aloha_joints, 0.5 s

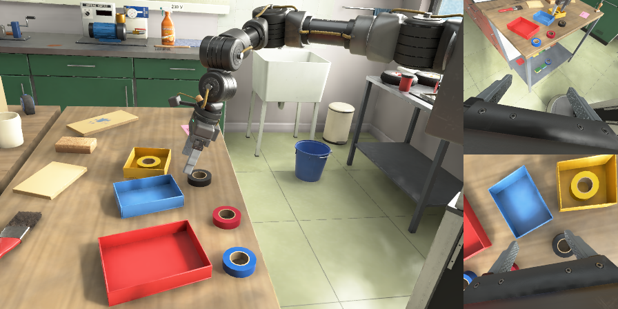R joints 85 80 -97 99 -68 -19 -37, 460 -614 99, 27 -20 -94, -59 -81 0, 92. L joints 74 46 -64 130 -58 0 -95, 443 81 253, 12 -76 -64, -99 -9 -8, 110. Torso joints 843. Camera 977 34 535, -65 -62 -45, -71 70 7
[1.295, 0.799, -1.120, 2.268, -1.009, 0.002, -1.657, 1.00, 1.488, 1.394, -1.685, 1.728, -1.181, -0.323, -0.644, 0.84, 0.843]

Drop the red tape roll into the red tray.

[1.296, 0.799, -1.120, 2.267, -1.009, 0.003, -1.657, 1.00, 1.484, 1.258, -1.692, 2.028, -1.295, -0.414, -0.352, 0.84, 0.842]
